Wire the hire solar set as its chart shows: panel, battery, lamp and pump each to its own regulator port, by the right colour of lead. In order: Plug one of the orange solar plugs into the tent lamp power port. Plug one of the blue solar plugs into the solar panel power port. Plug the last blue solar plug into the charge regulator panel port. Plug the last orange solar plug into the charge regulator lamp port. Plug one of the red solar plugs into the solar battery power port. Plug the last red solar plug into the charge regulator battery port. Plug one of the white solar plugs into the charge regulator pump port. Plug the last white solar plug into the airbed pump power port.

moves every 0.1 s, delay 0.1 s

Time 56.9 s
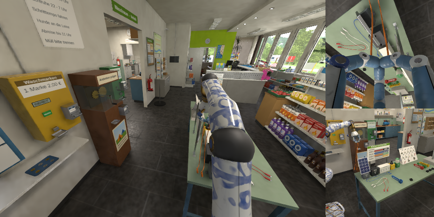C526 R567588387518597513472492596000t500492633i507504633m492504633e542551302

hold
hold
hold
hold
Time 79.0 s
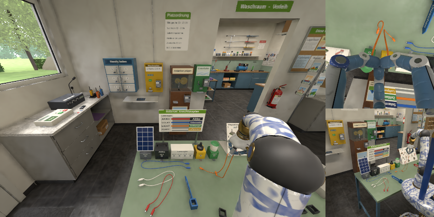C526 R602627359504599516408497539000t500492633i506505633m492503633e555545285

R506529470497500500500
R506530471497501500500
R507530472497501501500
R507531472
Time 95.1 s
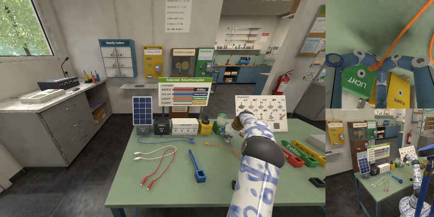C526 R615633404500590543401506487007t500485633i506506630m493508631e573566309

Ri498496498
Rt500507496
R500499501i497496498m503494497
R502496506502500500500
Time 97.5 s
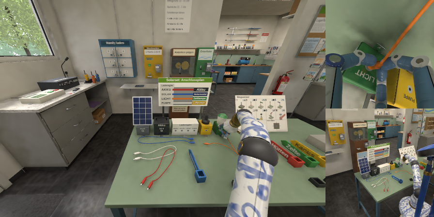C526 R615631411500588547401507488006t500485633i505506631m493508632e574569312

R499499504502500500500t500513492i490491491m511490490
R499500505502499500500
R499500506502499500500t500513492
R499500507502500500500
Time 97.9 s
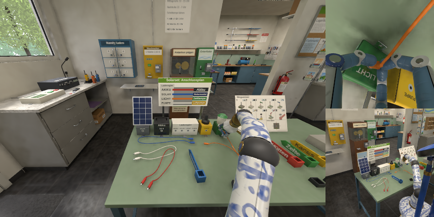C526 R615630412500587549401507488006t500486633i506506631m494508631e574569312

R498501508502500500500
R498501509502499500500
R498501509502499500500
hold
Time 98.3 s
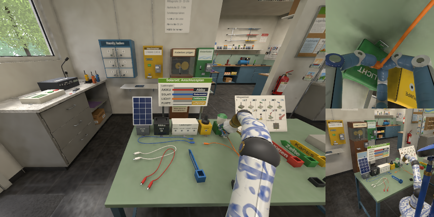C526 R615630413500586551401507488006t500486633i507506630m496509630e574569312

hold
R497502505
R497502501
R498501499
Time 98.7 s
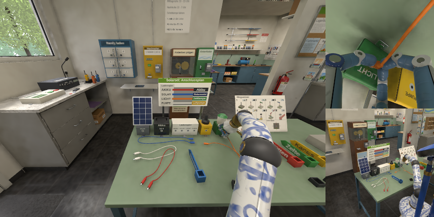C526 R615630413500585552401508488006t500485633i507506630m496508631e574568311

R498501497
hold
Rm509491491
R499500500t500509493i495495494m504494494
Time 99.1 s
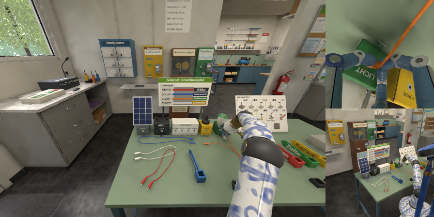C526 R615630411500585552401508488005t500485634i506505631m495508631e574567309

Rt500499497i506502499m494500499
Rt500493499i513506502m487504501
Rt500492500i515506503m486505503
Rt500493501m487504503
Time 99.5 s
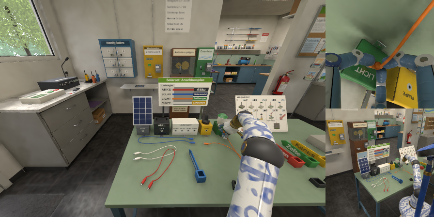C526 R614630411500585552401508488017t500481632i513508631m487509631e574567309

Rt500497500i505502501m495501501
Ri501501500
hold
R500500498t500501500
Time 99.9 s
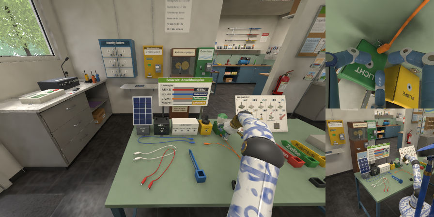C526 R614630411500585552401508488030t500477633i520511633m480512633e574567309

R501500496
R501499493
R500500491
R500500494
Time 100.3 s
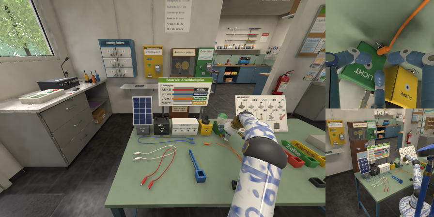C526 R615630409500585552401508488030t500477633i520512633m480511633e574565308

R500500497
hold
hold
hold
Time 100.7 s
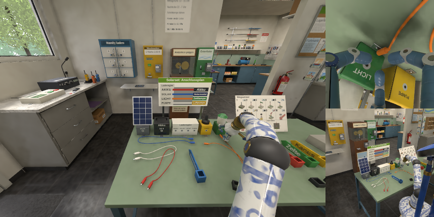C526 R614630408500585552401508488030t500477633i520512633m480511633e574564306

hold
hold
hold
hold
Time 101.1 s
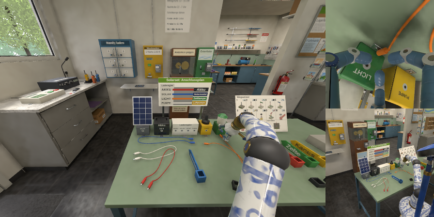C526 R614630408500585552401508488030t500477633i520512633m480511633e574564306

hold
hold
hold
hold
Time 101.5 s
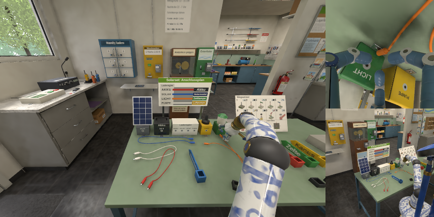C526 R614630408500585552401508488030t500477633i520512633m480511633e574564306

hold
hold
hold
hold
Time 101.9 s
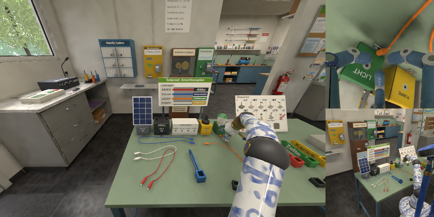C526 R614630408500585552401508488030t500477633i520512633m480511633e574564306

hold
hold
R501500499
R501501497500501501500
R501502494498505504500
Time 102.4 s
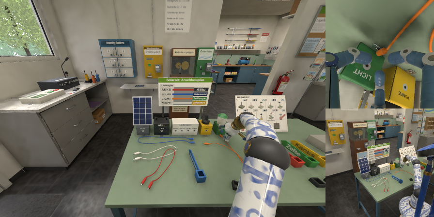C526 R615630408500585552401507488030t500477633i520512633m480511633e574564306

R501502493495511507500
R501503494492517511500
R501505494490522514500
R501506495489525515500
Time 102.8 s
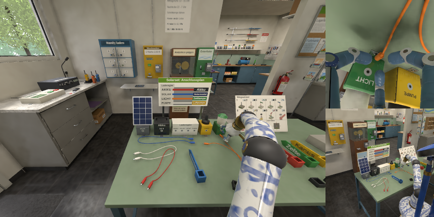C526 R615632405498589545400494508030t500477633i520512633m480511633e573565308

R501506496488526514500
R501508496487526513500
R501508497487526512500
R501508498487527511500
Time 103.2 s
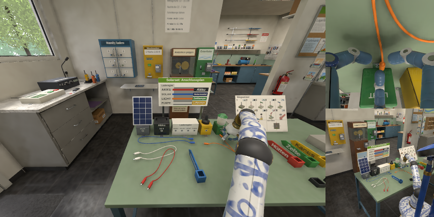C526 R615635402493595530415479547030t500477633i520512633m480511633e574573315

R500509500488526510500
R500509500490521507500e507539518
R501508499492515504500
R500506499496508502500
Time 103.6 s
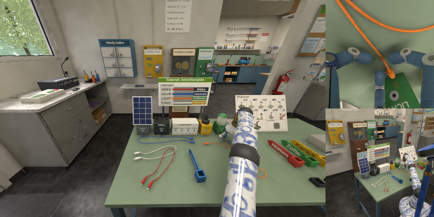C526 R616638401489598517439480577030t500477633i520512633m480511633e577586323

R500505500t500502500i498498500m502499500
Rt500505500i496497500m504498500
hold
Rt500504500i495498500m504498500
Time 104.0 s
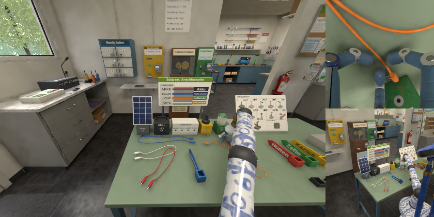C526 R616639401489598516443481580024t500481633i518510633m482510633e578591325

Rt500503500i495498500m504497500
Rt500503500i495498500m504497500
Rt500504500i496497500m504497500
Rt500504500i496497500m505498500
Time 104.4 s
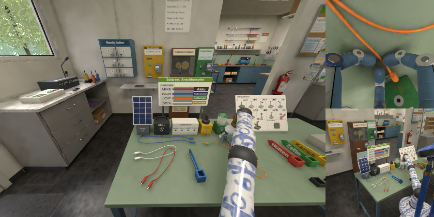C526 R616639401489598516443481580014t500485633i512507633m487507633e578591325

Rt500504500i496497500m505498500
Rt500504500i495497500m505498500
Rt500505500i495497500m505497500
Rt500505500i495497500m504497500
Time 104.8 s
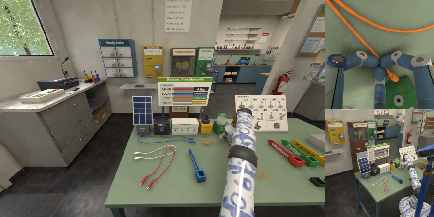C526 R616639401489598516443481580003t500490633i508504633m492505633e578591325

Rt500505500i495497499m505497499
Rt500505500i494497499m506497499
Rt500506499i494497498m507496498
Rt500507499m503499498
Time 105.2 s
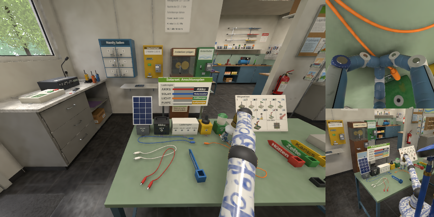C526 R616639401489598516443481580000t500493634i506503635m493504635e578591325

Rt500505496i492497494m507496494
R500501500t500508494i488494491m511493491
R500501499t500509492i485491488m514492489
R502500494i486491488
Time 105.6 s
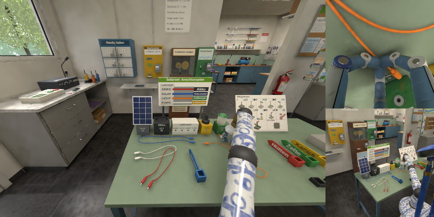C526 R616639401489598516443481580000t500495634i505504636m494504635e578591325

R503500488
R504500484
R504500482
R505499483
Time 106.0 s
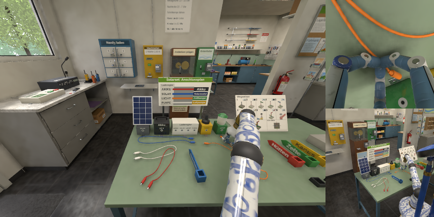C526 R617639396489598516443480580000t500495634i505504635m494504635e576583321

R504499485i487491489m513492490
R502500492t500503495i493495492m506495493
Rt500492498i505502496m495502496
R500500500t500484499i513507497m487507498
